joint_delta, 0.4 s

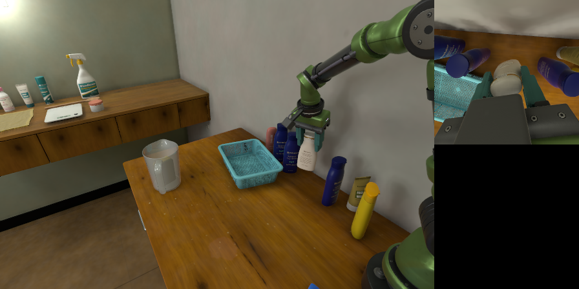R joints -12 16 -45 110 -20 60 49, 324 -223 163, -2 -26 -97, -100 8 0, 46. Camera 105 430 532, 60 -63 -49, -74 -67 -5

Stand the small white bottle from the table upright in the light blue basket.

R484595543344515611514497
